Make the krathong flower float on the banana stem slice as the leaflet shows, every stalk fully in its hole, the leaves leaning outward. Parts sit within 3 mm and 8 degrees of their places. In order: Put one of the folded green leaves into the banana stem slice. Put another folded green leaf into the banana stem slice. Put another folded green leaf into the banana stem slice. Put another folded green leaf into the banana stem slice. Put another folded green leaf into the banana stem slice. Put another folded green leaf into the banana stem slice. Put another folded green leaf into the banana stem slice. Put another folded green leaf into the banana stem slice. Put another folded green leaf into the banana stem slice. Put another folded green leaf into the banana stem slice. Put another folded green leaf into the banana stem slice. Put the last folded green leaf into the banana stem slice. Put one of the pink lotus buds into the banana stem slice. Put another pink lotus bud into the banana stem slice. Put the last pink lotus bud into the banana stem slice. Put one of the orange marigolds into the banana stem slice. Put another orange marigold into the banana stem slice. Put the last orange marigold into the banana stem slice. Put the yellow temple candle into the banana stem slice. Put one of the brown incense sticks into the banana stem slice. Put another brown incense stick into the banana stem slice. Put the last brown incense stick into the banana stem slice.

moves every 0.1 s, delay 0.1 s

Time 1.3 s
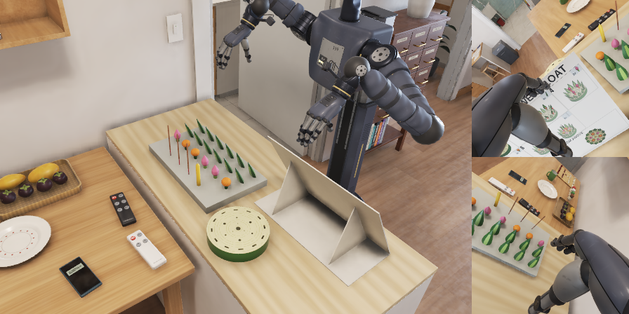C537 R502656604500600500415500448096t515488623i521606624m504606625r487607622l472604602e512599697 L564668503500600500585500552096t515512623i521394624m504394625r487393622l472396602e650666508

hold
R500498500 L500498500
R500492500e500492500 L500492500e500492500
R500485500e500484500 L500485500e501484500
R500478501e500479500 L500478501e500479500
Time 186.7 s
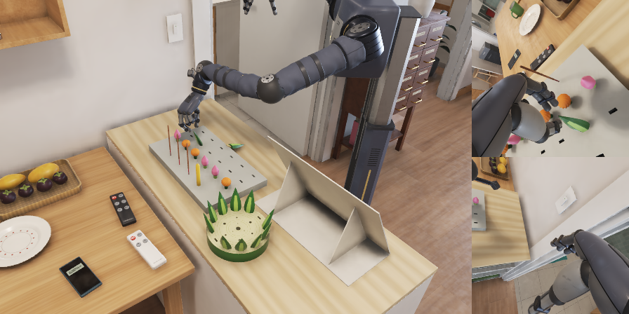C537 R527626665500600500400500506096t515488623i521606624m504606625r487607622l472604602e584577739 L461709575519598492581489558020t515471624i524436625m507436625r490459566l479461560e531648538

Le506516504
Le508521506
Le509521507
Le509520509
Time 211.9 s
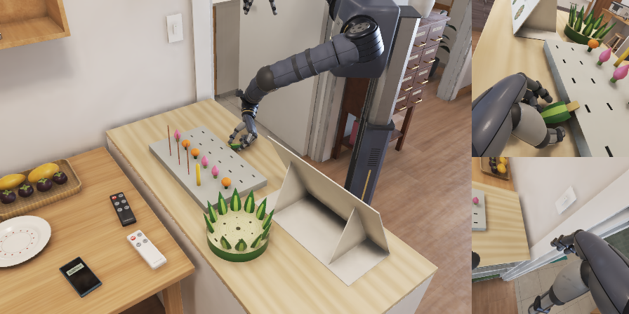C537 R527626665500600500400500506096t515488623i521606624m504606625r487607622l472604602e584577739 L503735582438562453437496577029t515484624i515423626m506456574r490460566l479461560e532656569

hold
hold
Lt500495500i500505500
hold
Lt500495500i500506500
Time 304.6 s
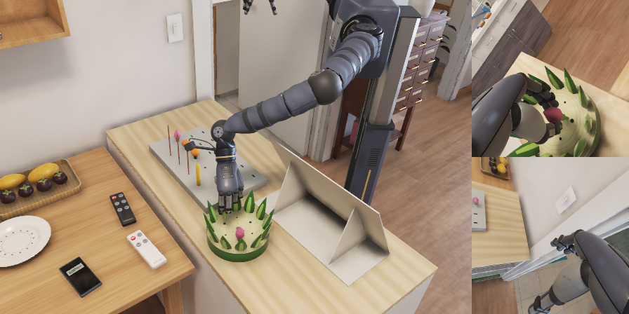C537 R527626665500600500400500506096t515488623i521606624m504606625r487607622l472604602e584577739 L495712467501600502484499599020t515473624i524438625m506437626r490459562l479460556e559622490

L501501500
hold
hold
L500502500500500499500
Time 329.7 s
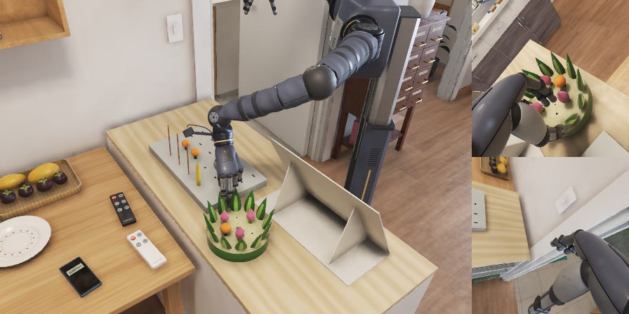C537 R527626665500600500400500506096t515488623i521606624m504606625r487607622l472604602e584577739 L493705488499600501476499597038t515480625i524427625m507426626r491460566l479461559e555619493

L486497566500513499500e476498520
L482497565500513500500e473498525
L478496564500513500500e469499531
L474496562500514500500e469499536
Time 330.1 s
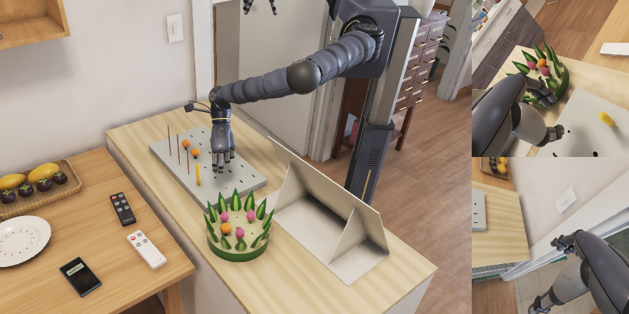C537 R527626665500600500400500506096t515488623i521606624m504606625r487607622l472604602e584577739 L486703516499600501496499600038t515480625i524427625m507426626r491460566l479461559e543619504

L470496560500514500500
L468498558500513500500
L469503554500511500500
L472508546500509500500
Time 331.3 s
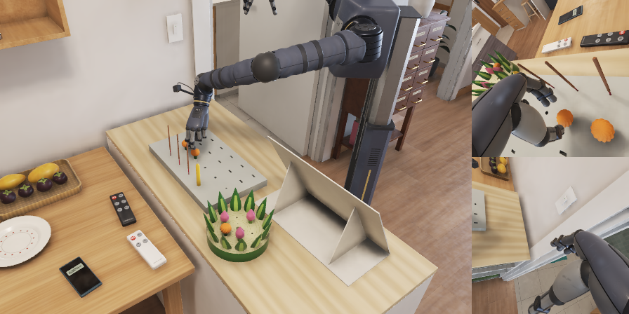C537 R527626665500600500400500506096t515488623i521606624m504606625r487607622l472604602e584577739 L465713555500600500522500598038t515480625i524427625m507426626r491460566l479461559e526629535

L500501500
L500506500
L501512500500501500500
L501515500
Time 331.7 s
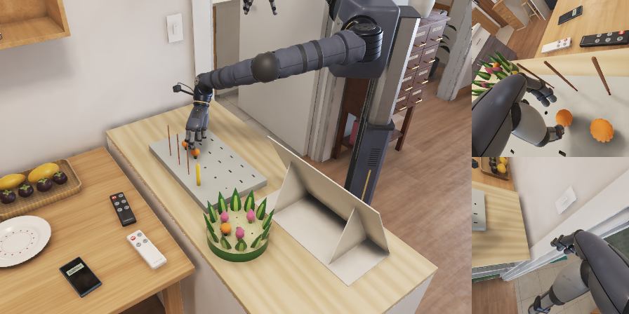C537 R527626665500600500400500506096t515488623i521606624m504606625r487607622l472604602e584577739 L464715555500600500522500597038t515480625i524427625m507426626r491460566l479461559e526630536

L500516500
L500515500
L500512500
L500508500
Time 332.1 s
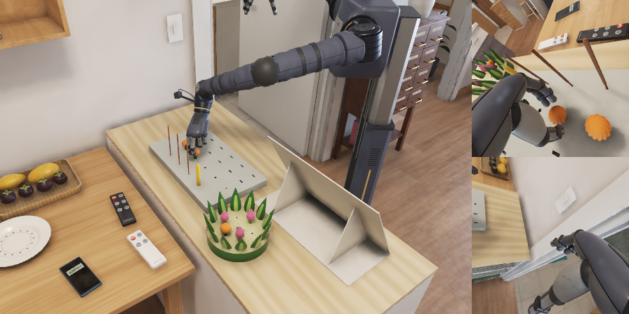C537 R527626665500600500400500506096t515488623i521606624m504606625r487607622l472604602e584577739 L465722555500600500523500597038t515480625i524427625m507426626r491460566l479461559e526634537

L500505500
L500502500
hold
hold
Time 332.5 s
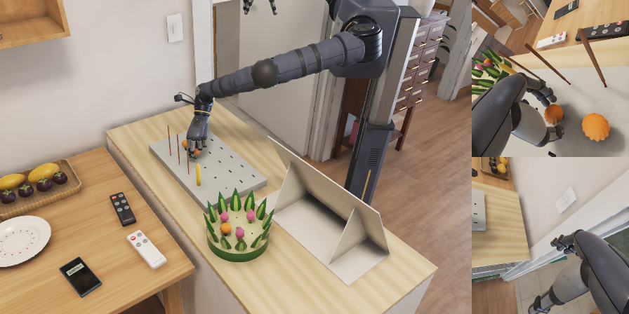C537 R527626665500600500400500506096t515488623i521606624m504606625r487607622l472604602e584577739 L465724555500600500523500597038t515480625i524427625m507426626r491460566l479461559e526635538

L500500500
hold
Lt500494500i500505500m500506500
hold
Lt500494500i500505500m500506500
Lt500495500i500505500m500506500
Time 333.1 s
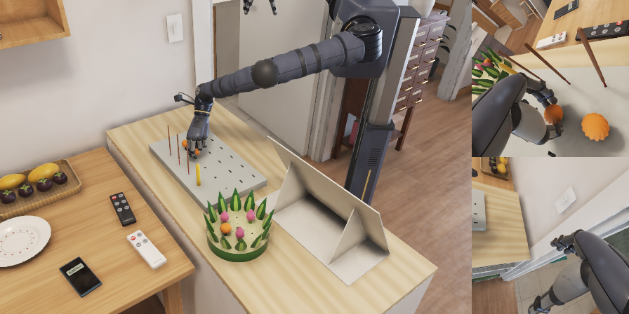C537 R527626665500600500400500506096t515488623i521606624m504606625r487607622l472604602e584577739 L465724555500600500523500597029t515475625i524432625m507431626r491460566l479461559e526635538

Lt500500499i500505500m500501499
Lt500498499i500501500m499503499
Lt500493498i500501499m499503498r499500499l500500499
Lr499500498l500500498
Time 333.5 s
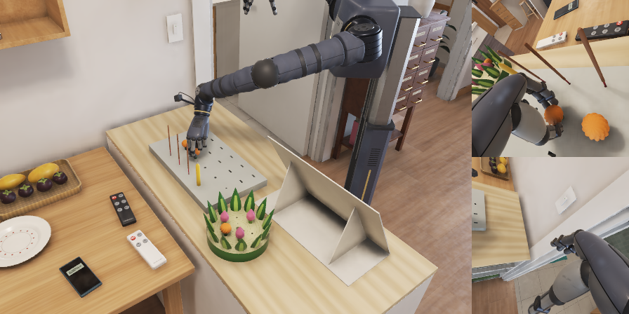C537 R527626665500600500400500506096t515488623i521606624m504606625r487607622l472604602e584577739 L465724555500600500523500597028t515476624i524433626m506432626r490460566l478461559e526635538

L500499500m500503499r500500497
L500496500i499501500l501499498
L500493500
L500491500
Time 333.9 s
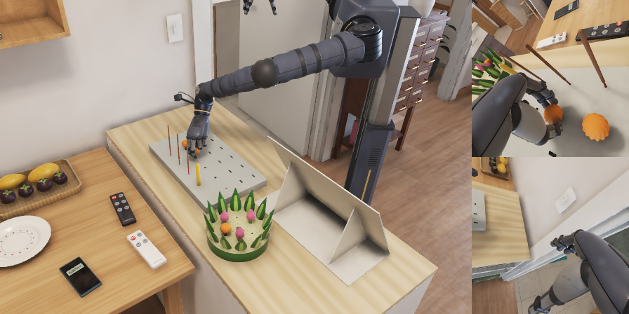C537 R527626665500600500400500506096t515488623i521606624m504606625r487607622l472604602e584577739 L465722555500600500523500597027t515475624i524433625m506432626r490460563l479460557e526635538

L500488500t500495499r500499499l500500499
L501483500e499487495
L502477497e499482492
L504470491500499500500
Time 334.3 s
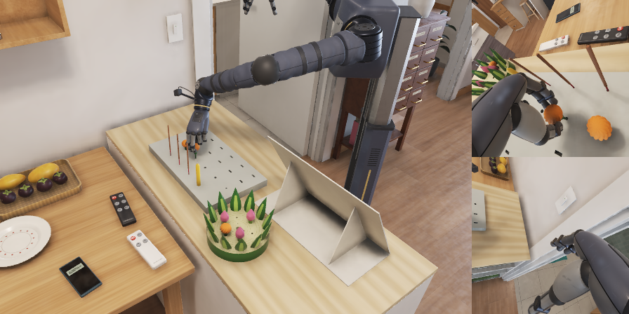C537 R527626665500600500400500506096t515488623i521606624m504606625r487607622l472604602e584577739 L465715555500600500523500597027t515475624i523433625m506432626r490459562l479460556e526629535

L510469481500497500500
L517473468500495500500
L523479456500492499500
L527484448500490499500e523485456
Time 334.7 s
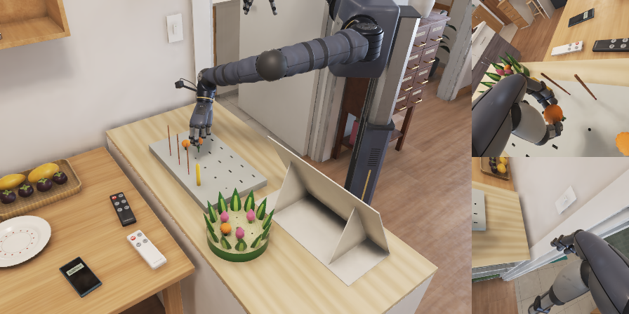C537 R527627665500600500400500506096t515488623i521606624m504606625r487607622l472604602e584577739 L471704542500600500516500599027t515475624i523433625m506432626r490459562l479460556e531622521

L528487445500489499500e525485458
L529489444500488499500
L530489445500488499500
L530490445500488500500
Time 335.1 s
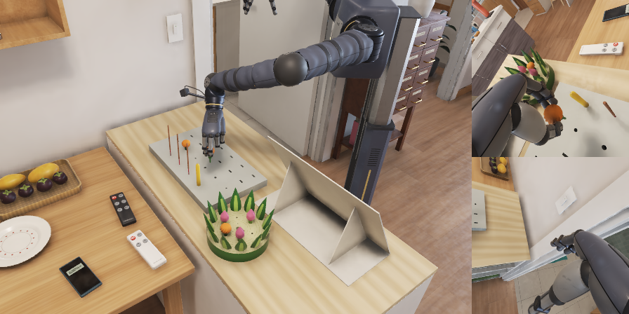C537 R527626665500600500400500506096t515488623i521606624m504606625r487607622l472604602e584578739 L484699519500600500499500600027t515475624i523433625m506432626r490459562l479460556e544617503

L529490445500488500500e534495468
L529490444500488499500e536493471
L529490444500488499500e536496474
L529490445500488499500e538498476
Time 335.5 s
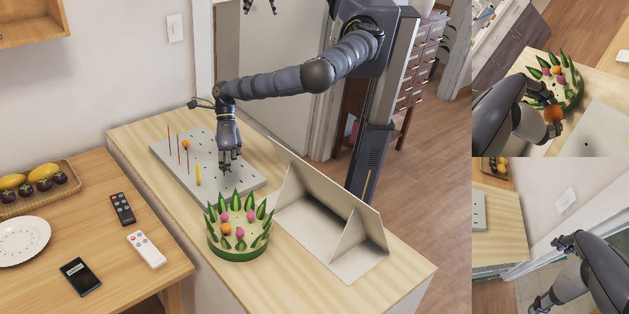C537 R527627665500600500400500506096t515488623i521606624m504606625r487607622l472604602e584577739 L497694495500600501481499598027t515475624i523433625m506432626r490459562l479460556e559615490

L529489445499488500500e537501479
L529490444499488500500e534501483
L529495445500489500500
L529501446500491499500
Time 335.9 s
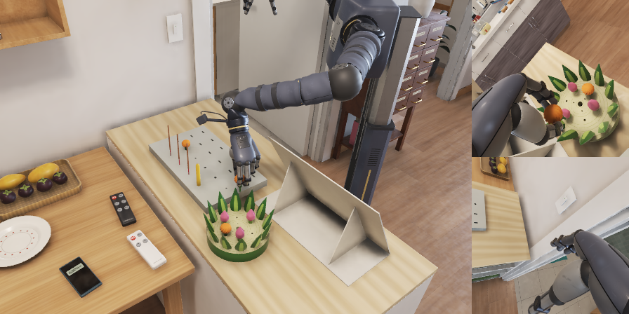C537 R527626665500600500400500506096t515488623i521606624m504606625r487607622l472604602e584577739 L509691471500600501464499593027t515475624i523433625m506432626r490459562l479460556e575615482

L524514456499494499500
L514530473499497500500
L506539488
L501538497
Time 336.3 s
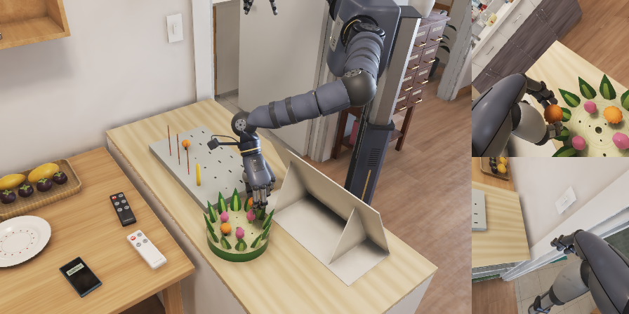C537 R527626665500600500400500506096t515488623i521606624m504606625r487607622l472604602e584577739 L516701458501600501459500591027t515475624i523433625m506432626r490459562l479460556e578618481

L500532500
L500526501
L500517501
hold
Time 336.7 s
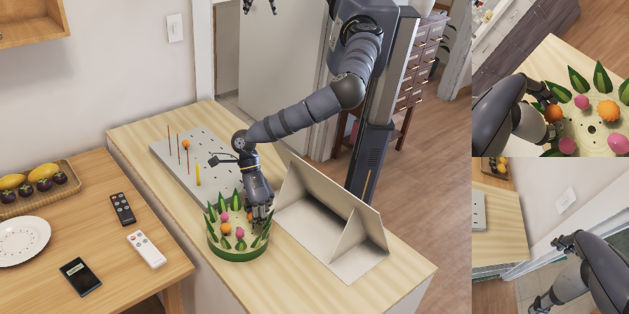C537 R527626665500600500400500506096t515488623i521606624m504606625r487607622l472604602e584577739 L516713458501600500459500591027t515475624i523433625m506432626r490459562l479460556e573621482

hold
hold
L500501500500499501500
L500503500
L499504500501500502500
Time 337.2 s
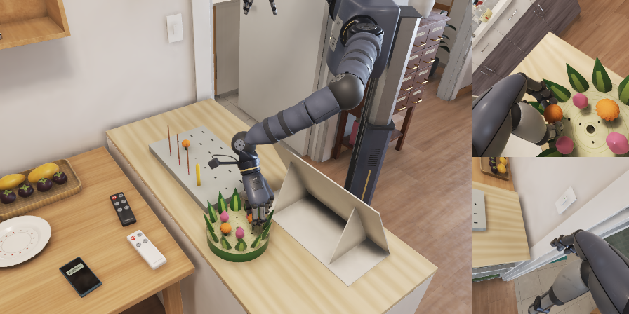C537 R527626665500600500400500506096t515488623i521606624m504606625r487607622l472604602e584577739 L516714458500600500458500591027t515475624i523433625m506432626r490459562l479460556e573622483

L499503500
L500503500500500502500
hold
L501502500
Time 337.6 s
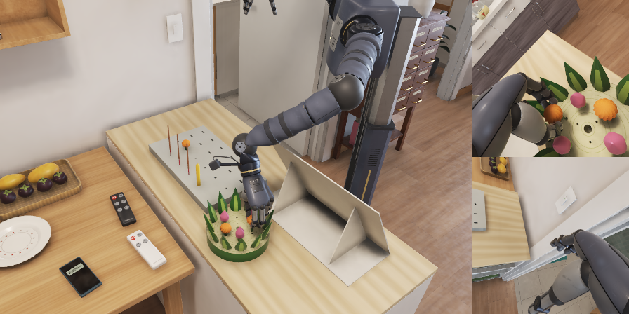C537 R527626665500600500400500506096t515488623i521606624m504606625r487607622l472604602e584577739 L516715458497600501458498591027t515475624i523433625m506432626r490459562l479460556e574622482

L501503500
L501503500
L501503500
L500503500
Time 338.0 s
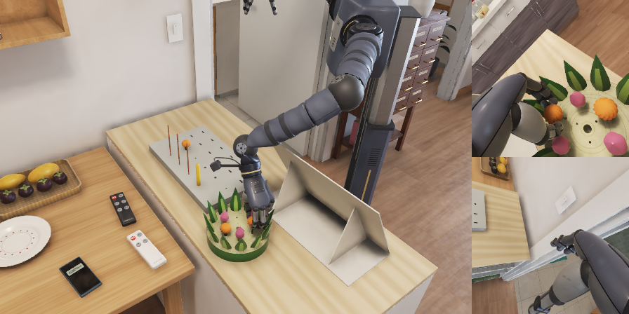C537 R527626665500600500400500506096t515488623i521606624m504606625r487607622l472604602e584577739 L516716458497600501458498591027t515475624i523433625m506432626r490459562l479460556e573622482

L500504500
hold
hold
hold
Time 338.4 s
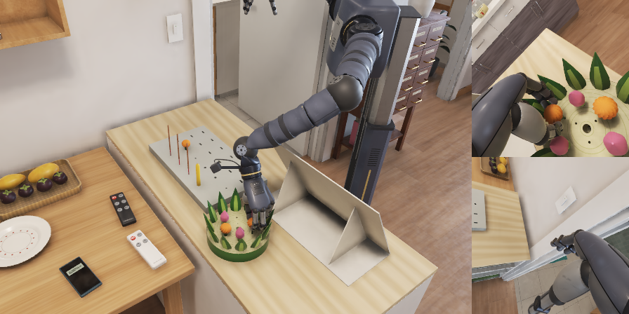C537 R527626665500600500400500506096t515488623i521606624m504606625r487607622l472604602e584577739 L516717458497600501459498591027t515475624i523433625m506432626r490459562l479460556e573623483

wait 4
L500504500
L501509500
L501511500
L500509500
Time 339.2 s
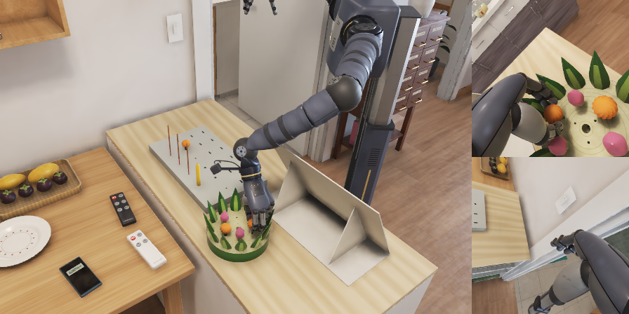C537 R527626665500600500400500506096t515488623i521606624m504606625r487607622l472604602e584577739 L517720458497600501458498591027t515475624i523433625m506432626r490459562l479460556e572624483

L500505500
L500502500
hold
hold
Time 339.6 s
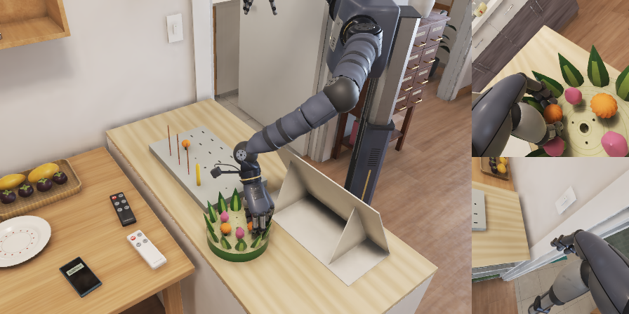C537 R527626665500600500400500506096t515488623i521606624m504606625r487607622l472604602e584577739 L516722458497600501458498591027t515475624i523433625m506432626r490459562l479460556e571624484

L500500500t499496500m500502500
L500499500t500499500i500501500m500501500
L500498500t500501500i500499500m500499500
L500497500t500502500i500497500m500498500
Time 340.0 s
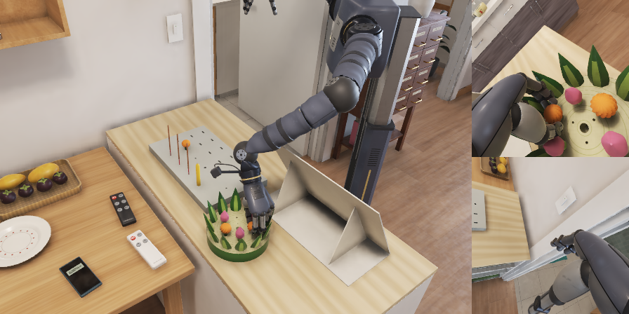C537 R527626665500600500400500506096t515488623i521606624m504606625r487607622l472604602e584577739 L516721458497600501459498591028t515475625i523433626m506432626r490459562l479460556e571624484

L500492500t500503500i500496500m500496500
L500486500t500504500i500496500m500496500
L500480500t500503500i500496500r500500502l500500501
L500476501i500498500l500500502
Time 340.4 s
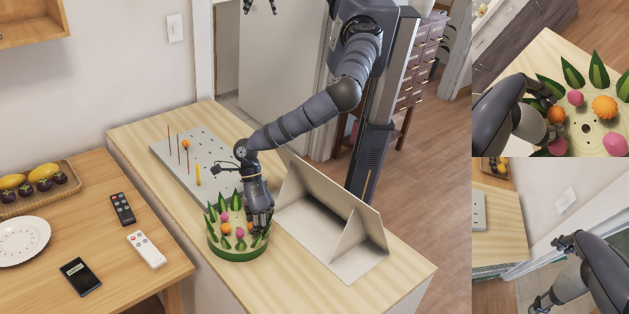C537 R527626665500600500400500506096t515488623i521606624m504606625r487607622l472604602e584577739 L516717458497600501459498591036t515479625i524428626m506428626r490459562l479460556e574622482

L498470507500502500500l500501503
L495466515500505499500r500500502
L490472530500513499500
L486481543500521500500
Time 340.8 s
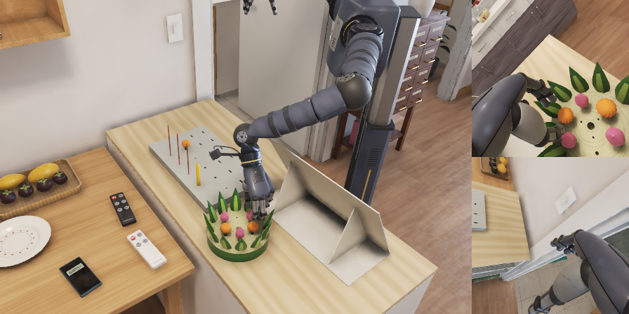C537 R527626665500600500400500506096t515488623i521606624m504606625r487607622l472604602e584577739 L515704462498600501464498593038t515480625i524427626m506427626r490459565l478461559e579620480

L484490547500527500500r500501501l500500501
L485495545500531500500
L486498544500532500500e498497500
L486499543500532500500e496496500
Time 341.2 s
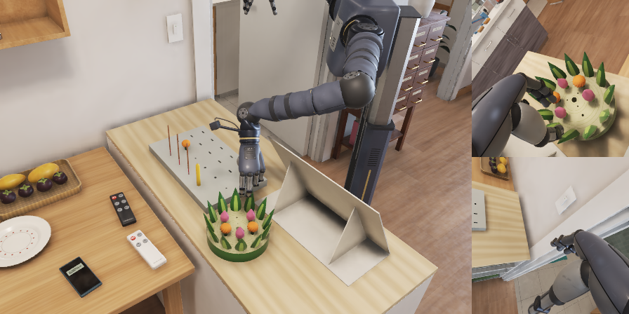C537 R527626665500600500400500506096t515488623i521606624m504606625r487607622l472604602e584577739 L508700482498600501504499600038t515480625i524427626m506427626r491460566l478461560e579619480

L484499543500532500500
L483499542500532500500
L483499542500532500500
L482500541500532500500
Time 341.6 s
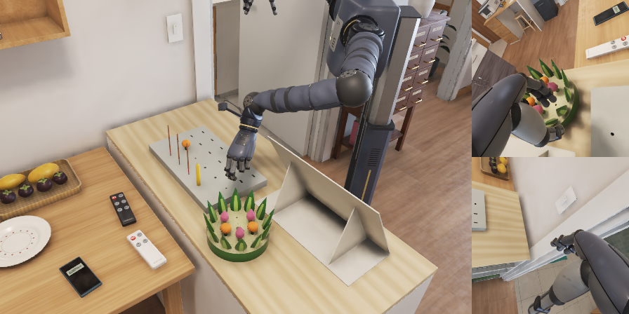C537 R527626665500600500400500506096t515488623i521606624m504606625r487607622l472604602e584577739 L501700500499600501550499587038t515480625i524427626m506427626r491460566l478461560e576618481

L481499540500532500500
L480498540500532500500e487497504
L479498540501532500500e486496505
L478499539501533500500e485497507
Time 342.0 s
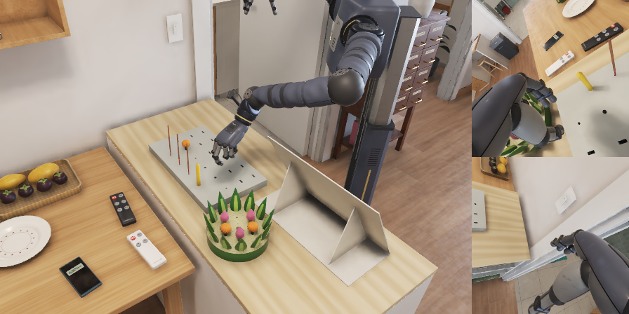C537 R527626665500600500400500506096t515488623i521606624m504606625r487607622l472604602e584577739 L493699517500600501584499554038t515480625i524427626m506427626r491460566l478461560e570617484

L477499538500532501500e483497509
L476498538500532501500e480494511
L475498537500532500500
L474499536500532500500
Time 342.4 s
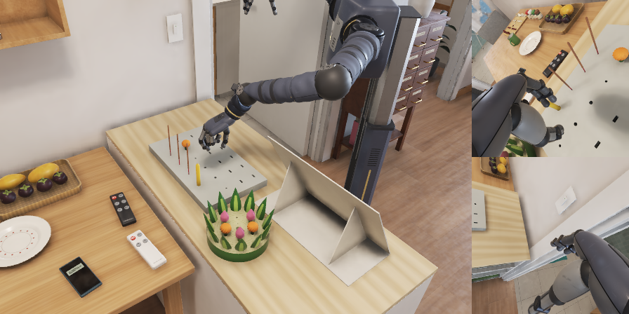C537 R527626665500600500400500506096t515488623i521606624m504606625r487607622l472604602e584577739 L483699534501600500600499508038t515480625i524427626m506427626r491460566l478461560e561615488

L473499536501532500500
L473499535501531500500e472500521
L474499532500529501500
L476500528500527501500
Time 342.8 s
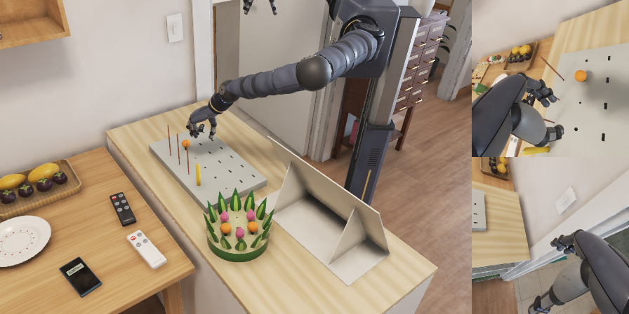C537 R527626665500600500400500506096t515488623i521606624m504606625r487607622l472604602e584577739 L472698549501600500593499462038t515480625i524427626m506427626r491460566l478461560e549615497

L473501529500527501500e477521524
L469505535500527501500
L472514535501523500500
L477523529501515500500
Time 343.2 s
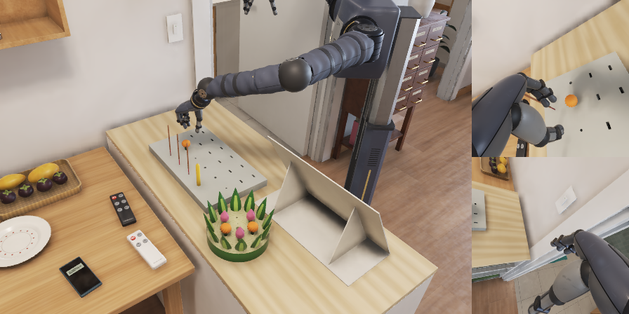C537 R527626665500600500400500506096t515488623i521606624m504606625r487607622l472604602e584578739 L459700563500600500571500430038t515480625i524427626m506427626r491460566l478461560e538625510

L486530518500508501500
L495531507
L500523500
L501511499
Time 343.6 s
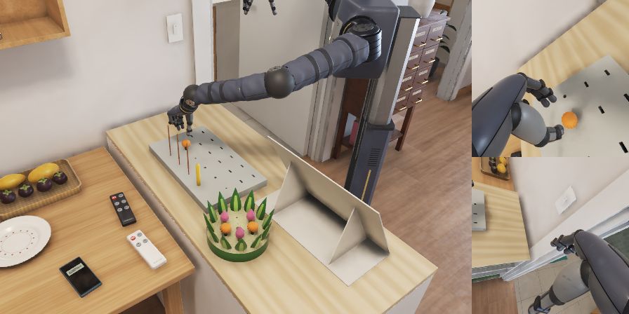C537 R527627665500600500400500506096t515488623i521606624m504606625r487607622l472604602e584578739 L454712569500600500563500423038t515480625i524427626m506427626r491460566l478461560e534636519

hold
L500500500
hold
L501503500
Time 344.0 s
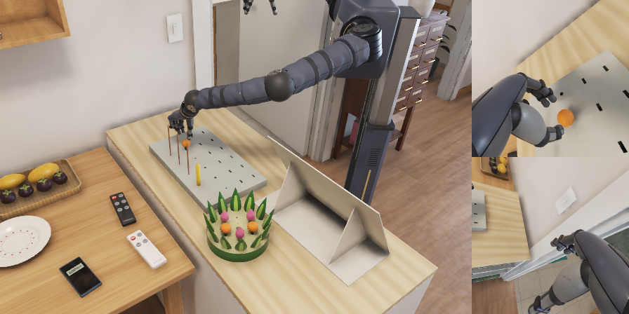C537 R527626665500600500400500506096t515488623i521606624m504606625r487607622l472604602e584578739 L454714569500600500564500423038t515480625i524427626m506427626r491460566l478461560e534636519

L502508500
L502513500e499505505
L501515500
L500516500
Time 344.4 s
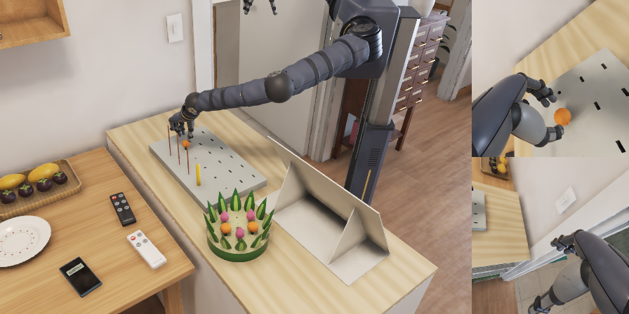C537 R527626665500600500400500506096t515488623i521606624m504606625r487607622l472604602e584577739 L455717569500600500563500423038t515480625i524427626m506427626r491460566l478461560e534638520

L500515500
L500510500
L501507500
L500504500500500500500
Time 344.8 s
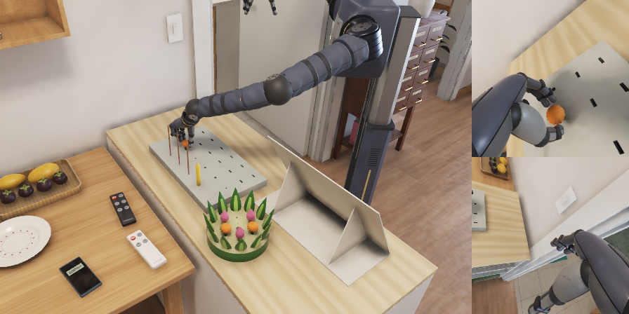C537 R527627665500600500400500506096t515488623i521606624m504606625r487607622l472604602e584577739 L455723569500600500564500423038t515480625i524427626m506427626r491460566l478461560e534642522

hold
hold
hold
Lt500494500i500505500m500506500
hold
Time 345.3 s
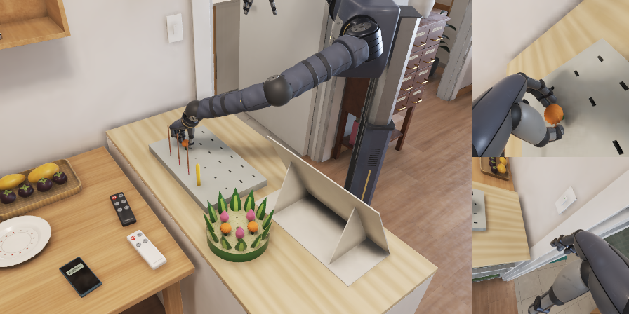C537 R527626665500600500400500506096t515488623i521606624m504606625r487607622l472604602e584577739 L455724569500600500564500423038t515480625i524427626m506427626r491460566l478461560e534642522

Lt500494500i500506500m500506500
Lt500498500i500506500
Lt500500499i500506500m500501499
Lt501495499i500502500m500503499l501500499
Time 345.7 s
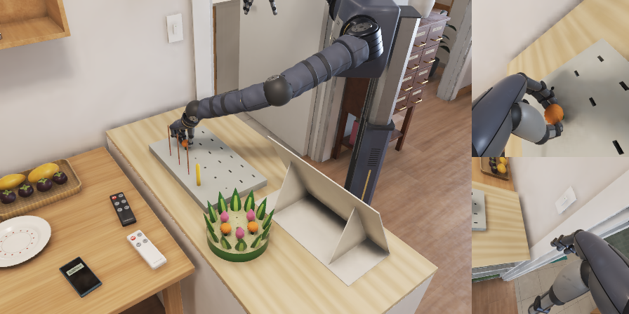C537 R527626665500600500400500506096t515488623i521606624m504606625r487607622l472604602e584577739 L455724569500600500564500423028t515476625i524433626m506432626r491460566l478461560e534642522

L500498500i500500499m500503499r500500498l501500498
L500496499t501493499m500503499r500500497l501500497
L500493500t500495499
L501491500i499502499r499499498l500499498
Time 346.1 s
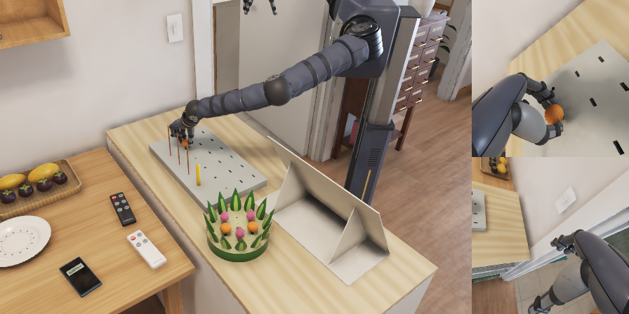C537 R527626665500600500400500506096t515488623i521606624m504606625r487607622l472604602e584577739 L455723569500600500564500423027t515475625i524433625m506433626r491460564l479461557e534641522

L501487500
L500482499
L500474500
L500465500e499476490
